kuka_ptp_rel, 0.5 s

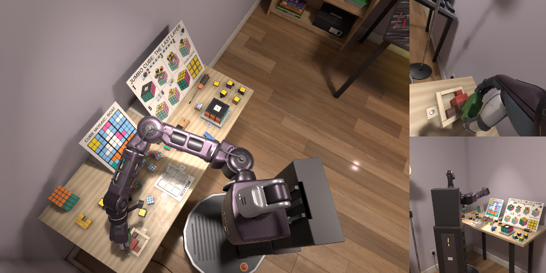R joints 96 32 -112 97 115 -38 -36, 477 1 106, 0 0 -100, 7 100 0, 53, tips 13 6 105, 20 72 105, 5 72 105, -8 36 47, -18 35 43. Torso joints 621. Base. Camera 283 111 1239, -12 -39 -91, -99 11 8

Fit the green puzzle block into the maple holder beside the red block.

PTP_REL {A1 -5.21, A2 -7.00, A3 7.56, A4 -12.59, A5 12.10, A6 -26.54, A7 -39.87}
GRIP(38.8)
SET_torso({t1 1.7})
